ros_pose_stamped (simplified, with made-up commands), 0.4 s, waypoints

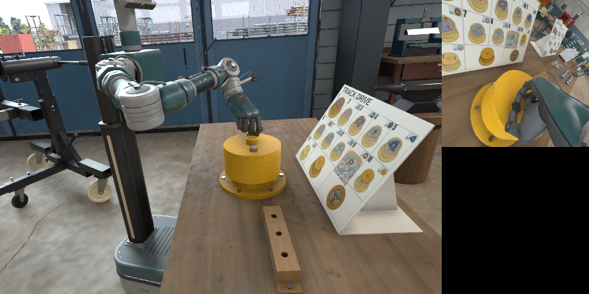R 539 -172 136, 0 0 -100, 73 -68 0, 8, tips 20 31 106, 19 63 108, 6 44 65, -9 40 58, -21 40 53. Base. Camera 687 -963 453, -27 87 -40, 96 27 -6
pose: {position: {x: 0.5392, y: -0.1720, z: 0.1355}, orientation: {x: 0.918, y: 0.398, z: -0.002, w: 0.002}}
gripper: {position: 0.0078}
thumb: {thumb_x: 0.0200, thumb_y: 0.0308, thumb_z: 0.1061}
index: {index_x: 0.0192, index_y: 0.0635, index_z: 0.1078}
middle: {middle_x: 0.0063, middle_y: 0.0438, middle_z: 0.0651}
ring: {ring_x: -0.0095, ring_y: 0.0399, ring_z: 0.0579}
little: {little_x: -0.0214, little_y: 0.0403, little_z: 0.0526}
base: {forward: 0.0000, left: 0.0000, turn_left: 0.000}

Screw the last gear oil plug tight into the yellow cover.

pose: {position: {x: 0.5385, y: -0.1729, z: 0.1330}, orientation: {x: 0.920, y: 0.393, z: -0.005, w: 0.003}}
gripper: {position: 0.0141}
thumb: {thumb_x: 0.0199, thumb_y: 0.0254, thumb_z: 0.1070}
index: {index_x: 0.0175, index_y: 0.0682, index_z: 0.1078}
middle: {middle_x: 0.0063, middle_y: 0.0439, middle_z: 0.0675}
ring: {ring_x: -0.0095, ring_y: 0.0400, ring_z: 0.0595}
little: {little_x: -0.0214, little_y: 0.0403, little_z: 0.0543}
base: {forward: 0.0000, left: 0.0000, turn_left: 0.001}
